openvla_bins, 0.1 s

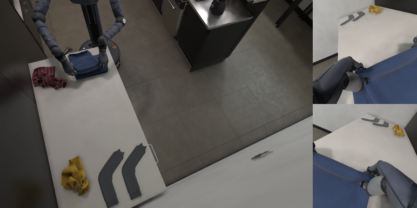R -687 -280 1589, 17 21 96, 39 88 -27, 1, tips 20 45 122, 22 63 126, 4 59 125, -13 54 122, -27 56 109. L -505 -347 1644, -44 43 78, -39 -88 26, 1, tips 16 -45 122, 23 -61 127, 3 -60 127, -13 -54 122, -27 -56 109. Base. Camera 2252, 11 -41 -90

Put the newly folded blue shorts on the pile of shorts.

129 128 128 128 128 128 2 127 115 131 128 135 130 128 132 129 128 132 128 128 132 128 128 128 128 128 128 128 41 128 132 128 128 126 127 128 126 127 128 126 128 128 125 128 128 128 128
